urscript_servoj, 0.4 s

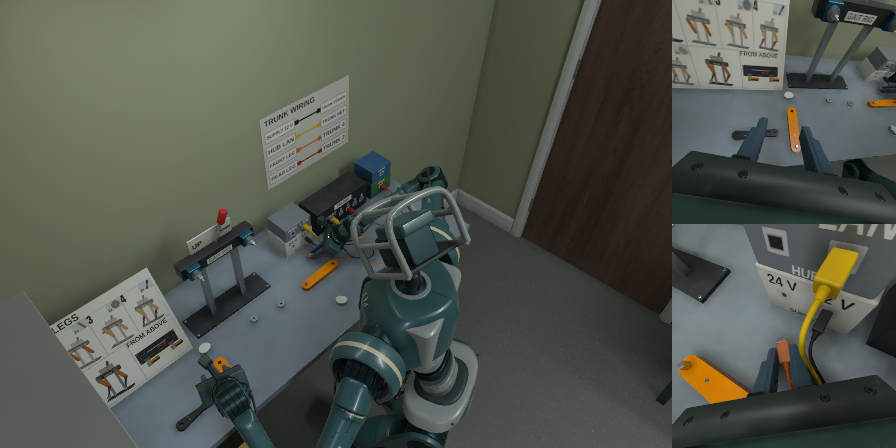R joints 91 75 -118 120 -136 32 47, 472 -279 21, 61 26 -75, 40 -92 0, 16. L joints -2 58 41 127 -90 88 -9, 394 364 242, 66 -41 -64, -54 -84 -1, 45. Torso joints 294. Base. Camera -195 834 1443, 33 -63 -70, -89 -46 -1
servoj([1.5813, 1.3096, -2.0573, 2.0955, -2.3807, 0.5509, 0.8197]) # right
rq_move(218) # right
servoj([-0.0362, 1.0041, 0.7187, 2.2133, -1.5760, 1.5386, -0.1609]) # left
rq_move(151) # left
set_torso([0.294])
set_base([0.000, 0.000, 0.0000])

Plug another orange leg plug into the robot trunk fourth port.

servoj([1.7584, 1.4116, -1.9624, 2.2403, -2.0294, 0.7987, 0.6534]) # right
rq_move(255) # right
set_base([0.000, 0.000, -0.0001])
